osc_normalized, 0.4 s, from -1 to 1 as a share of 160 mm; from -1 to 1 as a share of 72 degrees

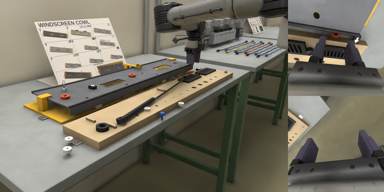R 566 -256 319, 0 0 -100, 0 -100 0, 94. L 566 147 51, 0 0 -100, 49 -87 0, 45. Base. Camera -566 878 344, 87 -36 -34, -38 -93 2

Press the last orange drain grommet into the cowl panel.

[0.000, 0.000, 0.000, 0.000, 0.000, 0.000, -1.00, -0.002, 0.002, -0.178, 0.000, 0.000, 0.000, 0.05, 0.000, 0.000, 0.000]
